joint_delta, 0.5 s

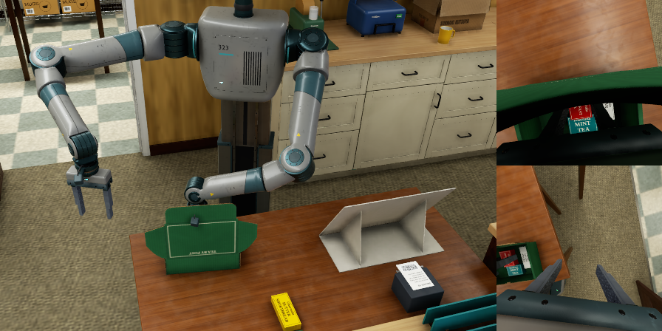R joints 89 62 -113 104 83 -66 47, 546 -421 237, 0 0 -100, -6 -100 0, 84. L joints 57 2 -102 81 55 -75 102, 485 -95 48, 5 2 -100, 24 -97 -1, 50. Torso joints 920. Base. Camera 1772 192 1339, -81 -8 -58, -11 99 2

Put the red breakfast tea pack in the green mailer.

R500500500499500500500500 L483493491468487525490490 B500500500
